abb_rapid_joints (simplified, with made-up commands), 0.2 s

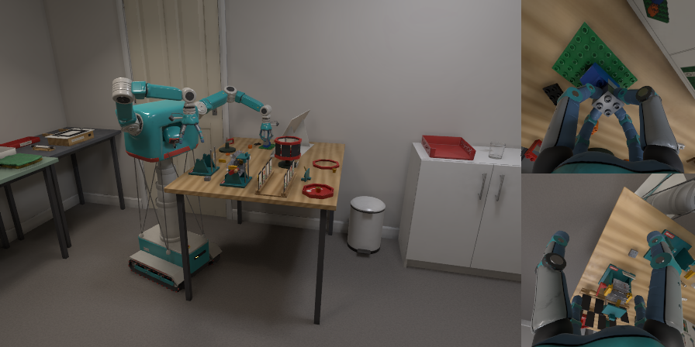R joints 131 64 -108 103 -54 81 144, 436 -210 273, -1 0 -100, 0 100 0, 126, tips 0 -73 123, 72 0 123, 0 72 123, -72 0 123. L joints 43 106 -63 86 -72 67 -1, 349 655 63, 0 2 -100, 99 13 0, 25, tips 0 19 121, 19 0 122, 0 -19 121, -19 0 122. Torso joints 343. Base. Camera 1644 -1484 714, -50 80 -34, 85 53 0
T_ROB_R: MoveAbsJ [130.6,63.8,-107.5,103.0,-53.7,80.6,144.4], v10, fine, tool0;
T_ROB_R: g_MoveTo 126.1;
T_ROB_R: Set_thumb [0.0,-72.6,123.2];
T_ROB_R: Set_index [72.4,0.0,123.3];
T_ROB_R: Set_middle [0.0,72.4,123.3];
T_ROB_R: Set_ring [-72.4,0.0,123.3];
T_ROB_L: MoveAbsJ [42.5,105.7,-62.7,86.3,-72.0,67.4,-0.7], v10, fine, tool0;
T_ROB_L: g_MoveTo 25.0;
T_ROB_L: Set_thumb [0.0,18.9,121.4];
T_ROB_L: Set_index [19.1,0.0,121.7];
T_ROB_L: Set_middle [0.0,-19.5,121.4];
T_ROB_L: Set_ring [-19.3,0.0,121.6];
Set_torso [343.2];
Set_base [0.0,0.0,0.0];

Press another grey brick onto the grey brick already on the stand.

T_ROB_R: MoveAbsJ [130.5,63.5,-107.5,102.7,-53.7,80.7,144.4], v10, fine, tool0;
T_ROB_R: Set_thumb [0.0,-72.5,123.2];
T_ROB_R: Set_index [72.3,0.0,123.3];
T_ROB_R: Set_middle [0.0,72.3,123.3];
T_ROB_R: Set_ring [-72.3,0.0,123.3];
T_ROB_L: MoveAbsJ [41.7,104.4,-63.3,85.5,-72.4,66.1,-0.9], v50, fine, tool0;
T_ROB_L: g_MoveTo 9.8;
T_ROB_L: Set_thumb [0.0,-2.9,108.2];
T_ROB_L: Set_index [-12.1,0.0,101.0];
T_ROB_L: Set_middle [0.0,11.0,101.5];
T_ROB_L: Set_ring [12.6,0.0,100.4];
Set_base [0.1,0.0,0.0];
